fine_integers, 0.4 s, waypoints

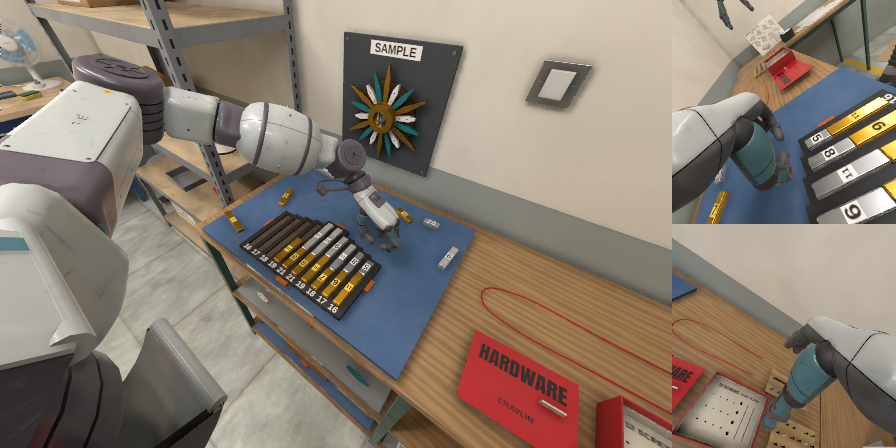R 557 -414 319, 0 0 -100, 100 0 0, 119, tips 21 -14 152, 30 130 154, 6 130 155. L 610 255 74, -1 -12 -99, 1 99 -12, 9, tips 24 -37 133, 26 -79 135, 9 -54 93. Base. Head 39 44. Camera 169 51 618, 56 45 -70, 63 -78 0
55657,-41432,31885,22209,22209,-41,11900,2127,-1355,15192,2996,12957,15361,573,13026,15452,60960,25494,7353,-234,-31305,1832,887,2390,-3716,13338,2647,-7865,13532,875,-5419,9286,0,0,0,6776,7740

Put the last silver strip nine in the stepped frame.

55639,-41425,31952,22206,22214,10,11900,2125,-1354,15192,2996,12955,15362,572,13023,15453,69997,12937,7376,-724,-31374,1920,897,2380,-3727,13336,2645,-7866,13526,801,-5475,9237,-1,16,1,6773,7741
